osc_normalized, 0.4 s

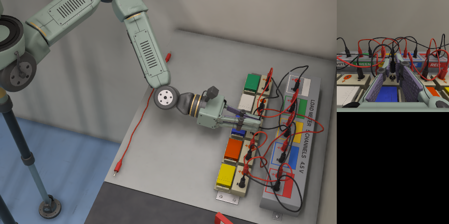R 863 -77 77, 94 -32 -8, -32 -95 0, 12. Base. Camera 621 -873 1084, 1 64 -77, 100 -2 -1

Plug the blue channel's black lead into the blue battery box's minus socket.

[-0.004, 0.005, -0.054, 0.000, 0.000, 0.000, 0.84, 0.000, 0.000, 0.000]
